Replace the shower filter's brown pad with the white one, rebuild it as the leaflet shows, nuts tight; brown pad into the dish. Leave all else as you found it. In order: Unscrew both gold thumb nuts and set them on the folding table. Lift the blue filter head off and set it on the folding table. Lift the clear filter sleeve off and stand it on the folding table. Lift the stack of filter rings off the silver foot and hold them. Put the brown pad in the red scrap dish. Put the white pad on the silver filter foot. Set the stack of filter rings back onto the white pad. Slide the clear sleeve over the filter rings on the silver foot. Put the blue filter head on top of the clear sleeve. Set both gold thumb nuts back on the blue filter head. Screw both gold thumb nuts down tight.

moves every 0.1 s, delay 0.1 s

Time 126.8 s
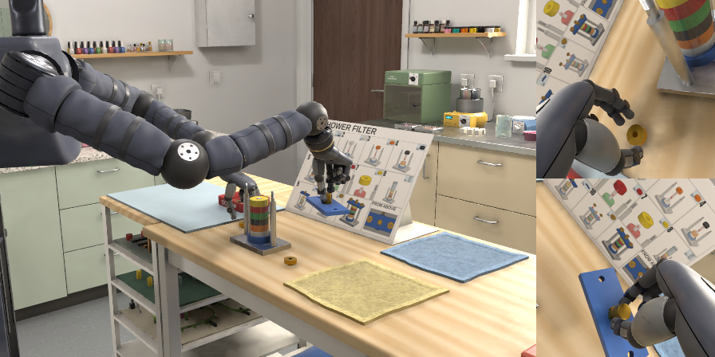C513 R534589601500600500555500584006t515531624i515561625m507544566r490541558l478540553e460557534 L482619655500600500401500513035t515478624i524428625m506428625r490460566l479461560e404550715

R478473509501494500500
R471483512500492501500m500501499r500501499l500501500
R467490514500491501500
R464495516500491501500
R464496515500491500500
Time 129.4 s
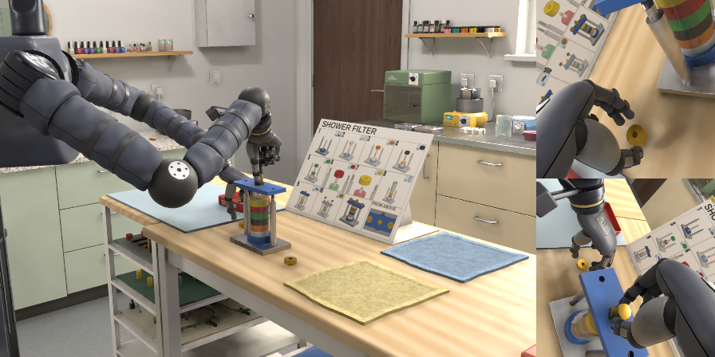C513 R494584618501600502518498598007t515531624i515561625m507545563r490542556l478542551e454566530 L482619654500600500401500513035t515478624i524428625m506428625r490460566l479461560e404550715

hold
R500505500
R499510500
R499513500
R500512500t502515495i503485495
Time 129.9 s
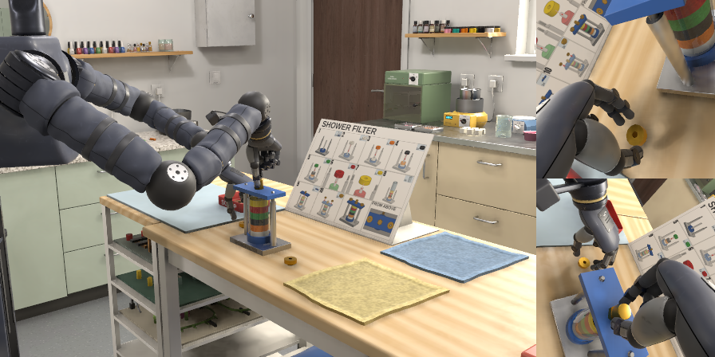C513 R493587618501600501518498598007t515531624i515561625m507545563r490542556l478542551e453567530 L482619655500600500401500513035t515478624i524428625m506428625r490460566l479461560e404550715

R500508500t501505499i501495499
Rt500499500i500501500
R499500500500501500500t500498500i499502500
R500498500t500497500i499503500
R500488499t500496500i500504500
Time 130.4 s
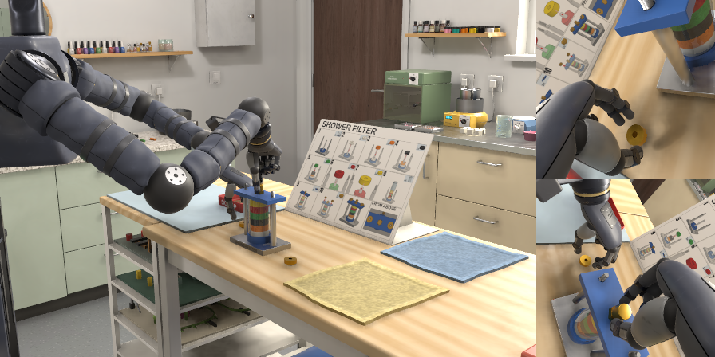C513 R493589618501600502519498598010t515529624i515563626m507545563r490542556l478542551e452568530 L482619654500600500401500513035t515478624i524428625m506428625r490460566l479461560e404550715

R500475499t500491500i500510500m500499505r500500503l501498502
R500469500t500493500m500499504r500499504l500499503
R500470501m500498507r500498507l501498505
R500481500m499500506r500500504l500499503
R500493500m499500506r500500504l501498503
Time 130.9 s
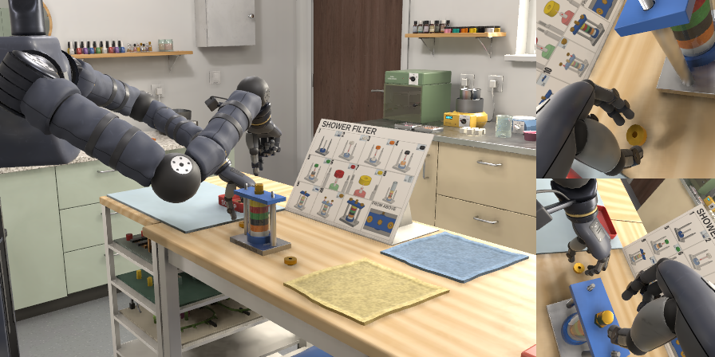C513 R494576618501600502519498598023t515520624i515573626m507543569r490541562l478540555e456563531 L482619654500600500401500513035t515478624i524428625m506428625r490460566l479461560e404550715

Rl501499503 L500500500
hold
Rr500500501l500500501
Rt500497501i500504501m500500505
Rt500487502i502515502m499503521
Rt500476500i506525500m499524542r500499501
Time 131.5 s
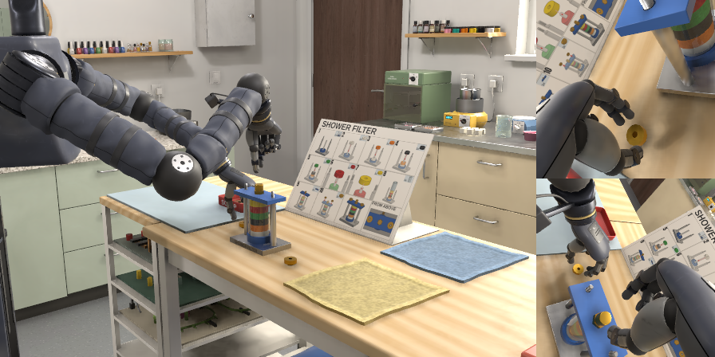C513 R494576618501600502519498598025t515519625i515575626m506543575r490541565l479538558e456563531 L482619655500600500401500513035t515478624i524428625m506428625r490460566l479461560e404550715

Rt500473498i505523498m499555545l500500501
Rt500480497i503516496m501553528
Ri504508498m501540508
hold
Rl500501500
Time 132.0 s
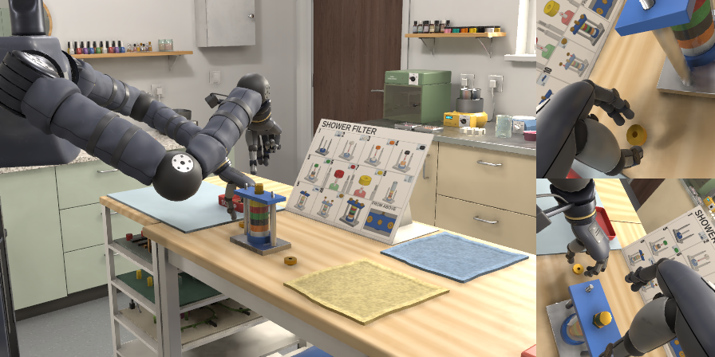C513 R494576618501600502519498598096t515489623i521602625m506599626r490540566l479538559e456563531 L482619655500600500401500513035t515478624i524428625m506428625r490460566l479461560e404550715

hold
R501500497500499500500t500510502i500494501m500495500
R505501490t500517502i500488501m500489500
R510502480500498500500t500515501i500490500m500489500
R515503468500496500500t500510500m500489500
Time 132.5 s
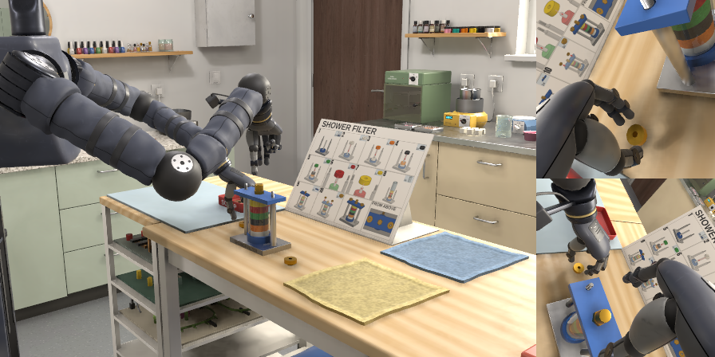C513 R494576616501600502518498598087t515497625i523597627m506600626r490540566l478539559e456563530 L482619655500600500401500513035t515478624i524428625m506428625r490460566l479461560e404550715

R520505459499495501500t500509500i500493499m500489500
R522505455499495501500t500512500i500490500m500488500
R522507455499494500500t500511500i500489500m501488500
R521513457499494500500t500509500i500489500m501488500
R519521463499495501500t500503500m500496500
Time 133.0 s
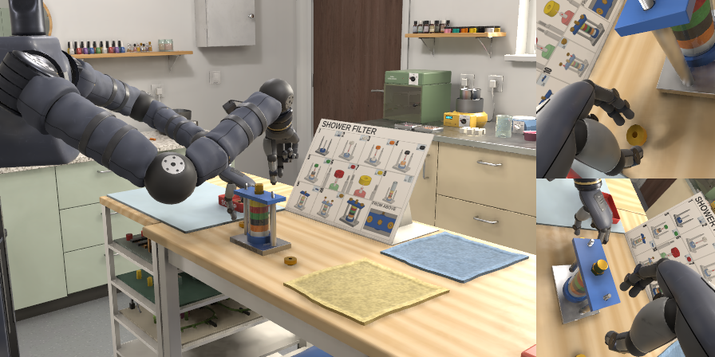C513 R505579596500600501509499600052t515515625i524583626m506582626r490540566l478539559e455561519 L482619654500600500401500513035t515478624i524428625m506428625r490460566l479461560e404550715

R513533474t500504499i500497500m500497499
R507544485500499500500i500496500m500496500
R502550494t500504499i500496499m500496499
R501550499t500499500i500498500m500499500
R500550501t500503500i500498500m500498500
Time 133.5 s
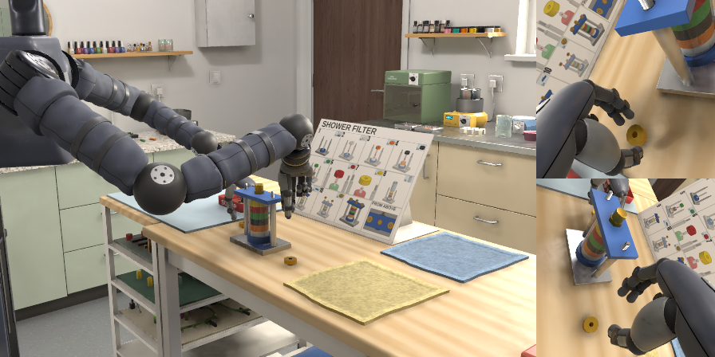C513 R511598583499600500504500600037t515522624i523573625m506573625r490540566l478539559e451565514 L482619654500600500401500513035t515478624i524428625m506428625r490460566l479461560e404550715

R500546501t500499500i500500501m500500501
R499536500t500504500i500497500m500498500
R499523500t500499500i500499500m500499500
R500511499
Ri500501500
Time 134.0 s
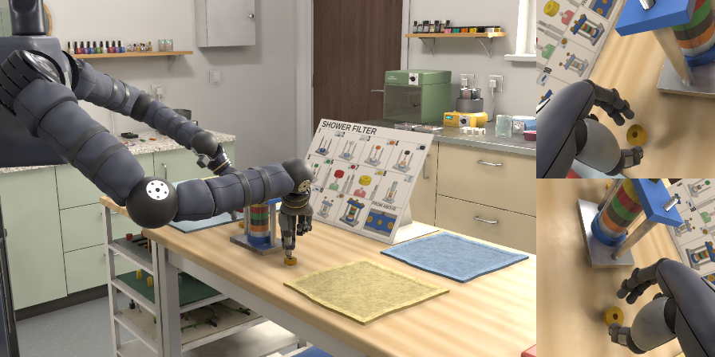C513 R511619584499600500504500600033t515523624i523571626m506572625r490540566l478539559e447572518 L482619655500600500401500513035t515478624i524428625m506428625r490460566l479461560e404550715

Rm500501500
hold
R500501500 L500501500
R502503501 L501505501
R504507501 L501509501
R503510501 L501511501
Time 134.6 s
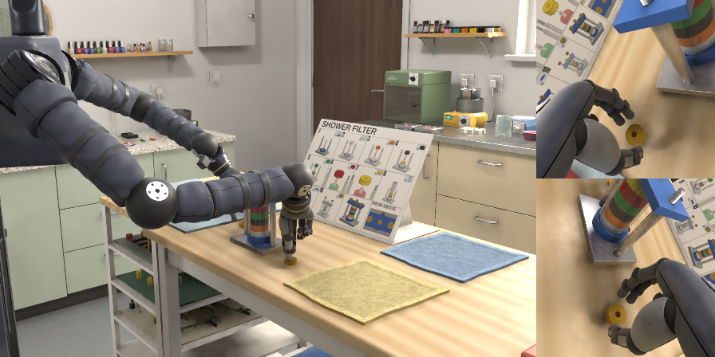C513 R511621584500600500504500600035t515522624i523572626m506572625r490540566l478539559e447572518 L482621655500600500401500513035t515478624i524428625m506428625r490460566l479461560e404550715

R501511501t500505500i500494500m500495500 L501511500t500495500i500506500m500504500
R500507500500499500500t500510500 Li500510500
Rt500504501i500494500m500495500 Lt500495500i500505500m500504500
Rt500497500i500495500m500495500 Lt500496500i500505500m500504500
Rt500502499i500497499m500499499 Lt500501500i500501500m500504500
